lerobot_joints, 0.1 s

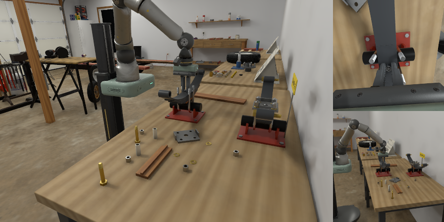R joints 58 38 50 110 -37 50 -77, 491 -162 940, 0 0 -100, -100 3 0, 12. Torso joints 534. Base. Camera 825 -1080 1216, -40 84 -37, 91 42 -3
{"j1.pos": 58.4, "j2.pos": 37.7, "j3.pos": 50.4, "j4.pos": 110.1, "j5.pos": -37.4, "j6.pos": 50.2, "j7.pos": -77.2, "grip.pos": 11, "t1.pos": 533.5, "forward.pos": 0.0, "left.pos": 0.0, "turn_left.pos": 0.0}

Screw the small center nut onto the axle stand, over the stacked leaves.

{"j1.pos": 54.5, "j2.pos": 35.1, "j3.pos": 44.5, "j4.pos": 110.2, "j5.pos": -32.5, "j6.pos": 48.0, "j7.pos": -54.6, "grip.pos": 0, "t1.pos": 533.7, "forward.pos": 0.0, "left.pos": -0.1, "turn_left.pos": 0.0}
